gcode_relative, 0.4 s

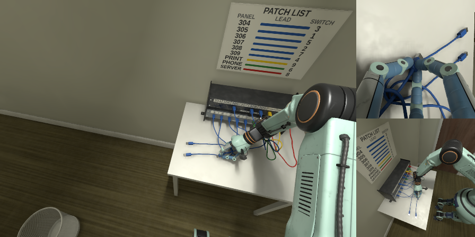R 431 76 28, -23 55 -80, 64 70 30, 7, tips 0 -13 147, 7 4 144, -11 9 147. Base. Camera 47 226 758, 61 13 -79, 21 -98 0

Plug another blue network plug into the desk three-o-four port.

G91 G1 X-2.4 Y4.7 Z20.4 A3.7 B1.1 C-9.0 S0.0
M100 (thumb) 0.0 -4.2 2.9
M100 (index) 4.9 2.6 4.3
M100 (middle) -4.8 3.3 4.0
